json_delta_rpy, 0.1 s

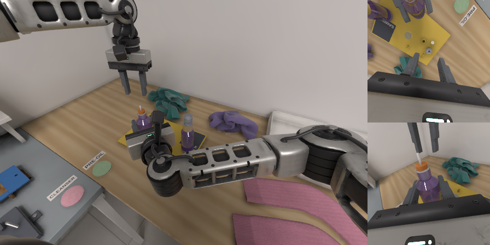R 402 220 1002, 76 63 -15, 64 -77 0, 43. L 484 277 1054, -7 1 -100, -14 99 2, 45. Base. Head 15 42. Camera 121 21 1289, 72 19 -67, 25 -97 0

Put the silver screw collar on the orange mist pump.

{"right": {"grip": 0.30}, "left": {"position": {"x": 6.5, "y": 4.7, "z": -20.3}, "rotation": {"roll": -0.4, "pitch": -0.7, "yaw": 2.0}}}
